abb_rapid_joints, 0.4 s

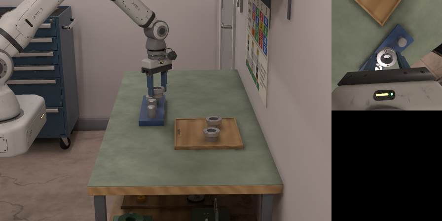R joints -35 44 91 0 46 79, 544 341 107, -1 0 -100, -69 -72 1, 55. Torso joints 589. Base. Camera 623 -1590 703, -2 94 -33, 100 2 -2
MoveAbsJ [-35.2,43.5,91.0,0.0,45.9,79.0], vmax, fine, tool0;
g_MoveTo 54.6;
Set_torso [588.7];
Set_base [0.0,0.0,0.0];

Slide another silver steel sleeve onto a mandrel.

MoveAbsJ [-36.6,43.6,91.4,0.0,45.3,80.4], vmax, fine, tool0;
g_MoveTo 44.6;
Set_base [0.1,0.0,0.0];
